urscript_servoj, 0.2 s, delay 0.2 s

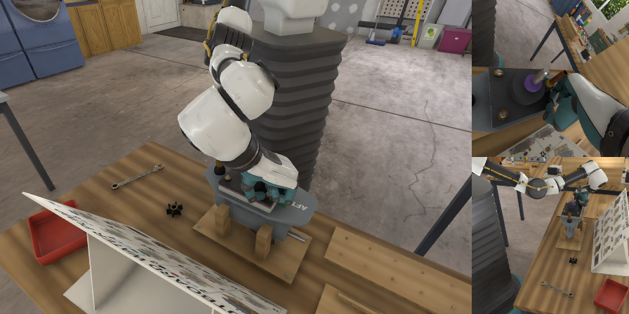R joints 44 30 54 60 -103 -90, 511 -398 191, 0 0 -100, 17 99 0, 3, tips 18 34 106, 18 61 108, 6 43 72, -10 40 64, -21 39 58. Torso joints 450. Base. Camera 797 -609 562, -71 35 -61, 44 90 1
servoj([0.7600, 0.5309, 0.9456, 1.0396, -1.8046, -1.5665])
rq_move(247)
set_thumb([0.018, 0.034, 0.106])
set_index([0.018, 0.061, 0.108])
set_middle([0.006, 0.043, 0.072])
set_ring([-0.010, 0.040, 0.064])
set_little([-0.021, 0.039, 0.058])
set_torso([0.450])
set_base([0.000, 0.000, 0.0000])

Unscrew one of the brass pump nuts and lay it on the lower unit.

servoj([0.4150, 0.6359, 1.4286, 1.0654, -1.4182, -0.7953])
rq_move(241)
set_middle([0.006, 0.043, 0.074])
set_ring([-0.010, 0.040, 0.065])
set_little([-0.022, 0.039, 0.059])
set_base([0.000, 0.000, 0.0005])
